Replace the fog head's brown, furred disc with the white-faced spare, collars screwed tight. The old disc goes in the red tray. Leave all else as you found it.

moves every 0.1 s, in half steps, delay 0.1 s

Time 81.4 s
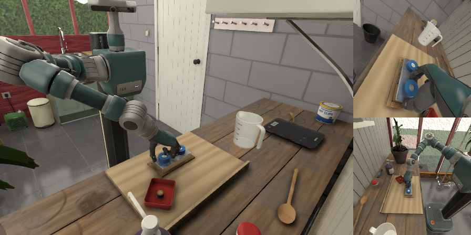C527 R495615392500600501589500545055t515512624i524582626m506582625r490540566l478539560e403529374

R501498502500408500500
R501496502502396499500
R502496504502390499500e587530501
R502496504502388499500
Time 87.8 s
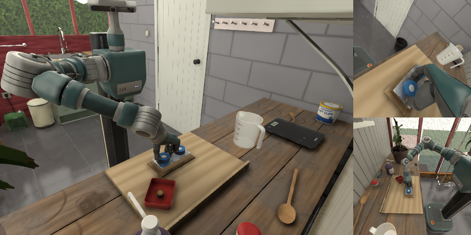C527 R495615392499600500555500583037t515521624i524573625m506574625r490541561l479540555e410537372

Rr500501497l500501498
hold
R503498501r500501498l500501498
R504496500
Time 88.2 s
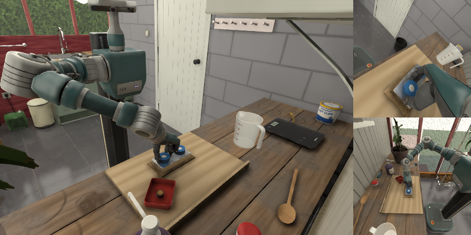C527 R495615392499600500555500583037t515521624i524573625m506574625r490542558l478541553e410537372

Rr499501498
hold
hold
R501498502500522500500
R500498500500542500500
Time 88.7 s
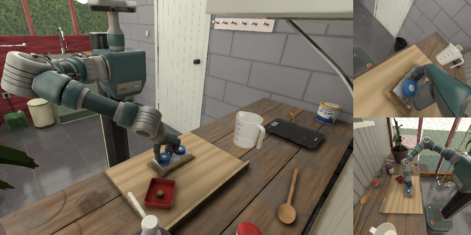C527 R496615392499600500555500583037t515521624i524573625m506574625r490543556l478542551e410537372

R500496500497548499500e467484503
R500498500497544499500e470492501
R503498501500530500500
hold
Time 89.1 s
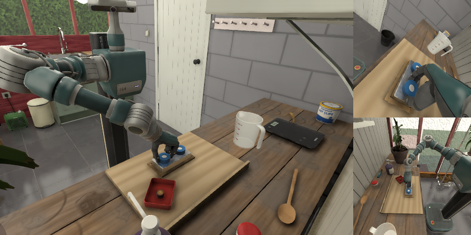C527 R496615392500600500578500563037t514521624i524573625m506574625r490543556l478542551e405534373

Rt506529491
hold
R502496499497504499500
R502498499498524501500e486498502
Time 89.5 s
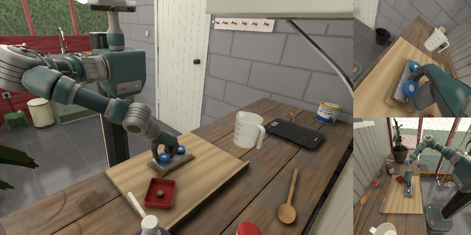C527 R496615392499600501581500559037t514521624i524573625m506574625r490543556l478542551e404534373

R502498499498542501500
R502498499499534498500
R502498499t508529491
hold
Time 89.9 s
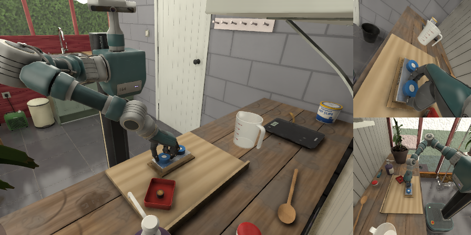C527 R496615393500600501590500543037t512521624i525573625m507575625r490543556l478542551e403531374

hold
R504498498498522501500
R504498498498540501500
R502498499498530501500t510529491i497487497
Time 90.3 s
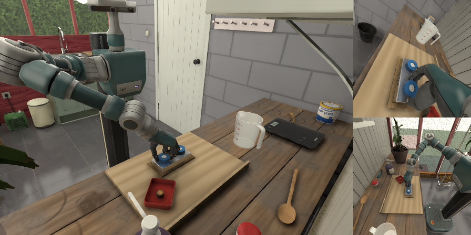C527 R496615392500600501593500537037t513521624i525573625m507574625r490543556l478542551e403528374

hold
R501498497500506500500t513530491
hold
hold
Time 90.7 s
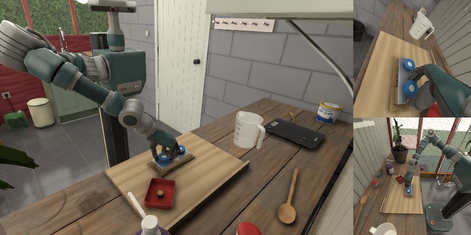C527 R496615392500600501597500526037t511521624i525573625m507574625r490543556l478542551e406522377

R502496499t511523494i497490498m499487496
Rt504508499i499497500m500496499
Rt500499500i500501500m500501500
R502492499i500501500m500502500
R501474502498500501500t499499500i500502500m500502500e485498500
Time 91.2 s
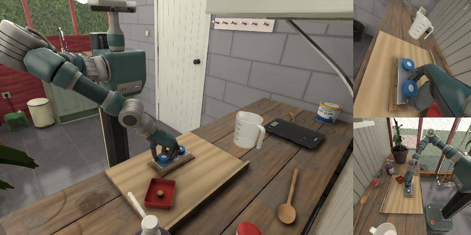C527 R496615392500600501597500525040t512519624i525574625m507575625r490543556l478542551e406521377

R498452505498496501500t500499500i500502500m500503500
R489430511500486500500t500494500i500505500m500505500r500499501l500499501
R481420517500476500500t502490500i500510500m500510500r500497503l500500503
R477426518500474500500t503489500i499511500m499510500r500498506l500499503
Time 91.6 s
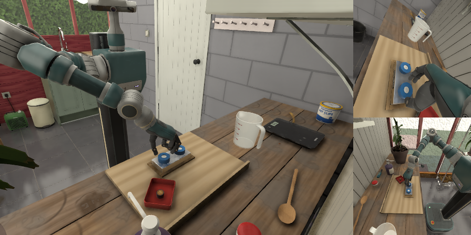C527 R495604393500600500595500531048t512515624i525578625m507579626r490542557l478541552e397521377

R477442518500478500500i499507500m499506500r500499504l501498506
R486468512501486502500r500500503
Rr500500502l500500503
R502500504r500500502l500500502
